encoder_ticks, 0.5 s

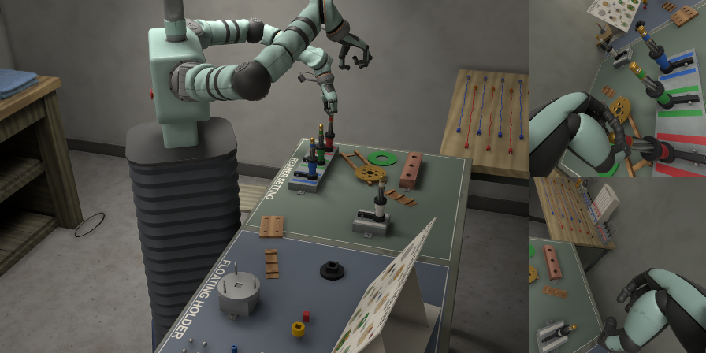R joints 83 90 -50 106 120 -100 70, 456 -334 1392, 0 0 -100, 100 0 0, 14, tips 14 21 91, 14 58 92, 5 36 62. L joints 72 48 -80 80 124 -51 -29, 515 108 1066, 0 0 -100, -26 97 0, 0, tips 14 -33 90, 17 -42 90, 5 -37 57. Torso joints 427. Base. Camera -51 -1846 1952, 14 86 -49, 98 -18 -3
2990,3068,1484,3257,3408,911,2843,14,14,21,91,14,58,92,5,36,62,2863,2596,1132,2962,3461,1472,1721,0,14,-33,90,17,-42,90,5,-37,57,427,0,0,2048

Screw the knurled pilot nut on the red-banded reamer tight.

2990,3068,1484,3257,3408,911,2843,14,14,20,91,14,58,92,5,36,62,2862,2597,1132,2964,3459,1474,1723,16,14,-19,92,14,-59,92,5,-36,63,427,0,0,2048
